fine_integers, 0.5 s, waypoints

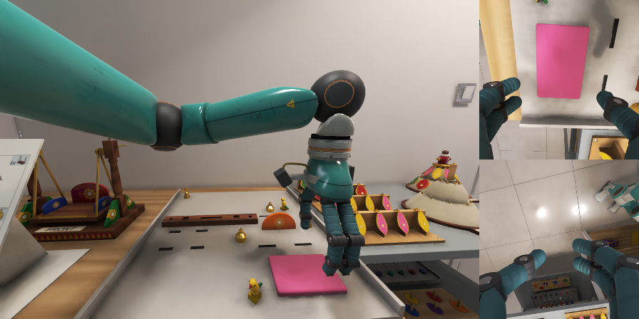R 363 -407 328, 1 1 -100, -65 76 0, 29, tips 0 -24 145, 12 23 146, -12 23 147. L 443 147 93, 0 0 -100, 67 75 0, 85, tips 0 52 146, 12 -51 147, -12 -51 147. Base. Head 46 11. Camera 173 67 286, 68 70 -20, 72 -70 0
36266,-40699,32755,-10794,29341,111,2936,0,-2366,14530,1152,2269,14634,-1151,2291,14673,44314,14694,9276,11200,29333,21,8545,0,5164,14558,1151,-5095,14692,-1151,-5086,14689,0,0,0,7985,2002

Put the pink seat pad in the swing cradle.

36251,-40687,32742,-10792,29339,112,2979,0,-2386,14564,1151,2302,14643,-1152,2325,14682,44259,14885,3072,11328,29284,20,8576,0,5188,14555,1151,-5131,14690,-1152,-5123,14687,9,-3,0,7956,2002
